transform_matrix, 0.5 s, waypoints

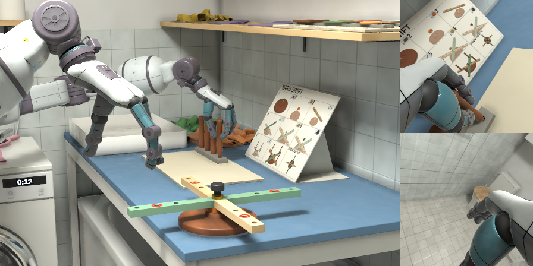R 640 -609 291, 0 0 -100, 87 -49 0, 119, tips 21 -14 152, 30 130 154, 6 130 155. L 833 504 111, 1 0 -100, -98 17 -1, 9, tips 21 -44 153, 34 -73 155, 9 -73 153. Camera 795 -1773 547, -1 98 -19, 100 1 -1
right matrix: 0.489 0.872 0.004 0.640 0.872 -0.489 0.004 -0.609 0.005 0.002 -1.000 0.291; gripper: 0.119; thumb: 0.021 -0.014 0.152; index: 0.030 0.130 0.154; middle: 0.006 0.130 0.155
left matrix: -0.175 -0.985 0.006 0.833 -0.985 0.175 0.002 0.504 -0.003 -0.005 -1.000 0.111; gripper: 0.009; thumb: 0.021 -0.044 0.153; index: 0.034 -0.073 0.155; middle: 0.009 -0.073 0.153

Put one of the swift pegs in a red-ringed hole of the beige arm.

right matrix: 0.489 0.872 0.005 0.640 0.872 -0.489 0.004 -0.609 0.006 0.002 -1.000 0.291
left matrix: -0.189 -0.982 0.013 0.838 -0.982 0.189 0.003 0.418 -0.006 -0.012 -1.000 0.160; gripper: 0.000; thumb: 0.023 -0.056 0.149; index: 0.033 -0.065 0.153; middle: 0.009 -0.068 0.152
